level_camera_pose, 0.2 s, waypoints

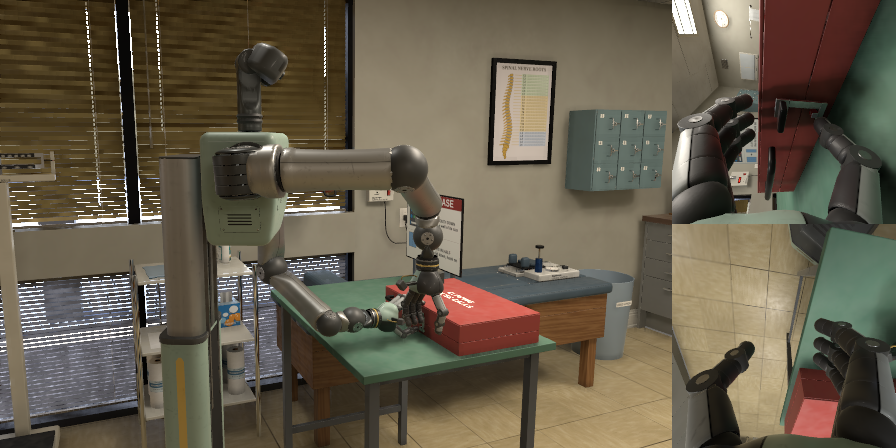R 236 486 1408, 0 100 0, -57 0 82, 69, tips 0 -44 145, 23 42 146, 0 43 146, -23 43 147. L 252 563 1712, 87 10 48, -6 99 -9, 70, tips 0 45 145, 23 -44 147, 0 -43 147, -23 -43 147. Base. Camera 631, 0 15 99, 100 0 0
R559621602500600500443500582069t500500500i500500500m500500500r500500500 L563641678587510548494599491070t500500500i500500500m500500500r500500500 B500500500

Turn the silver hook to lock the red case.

R559622602500600500443500582070t500499500i500501500m500501500 L561641677587510548494599491070
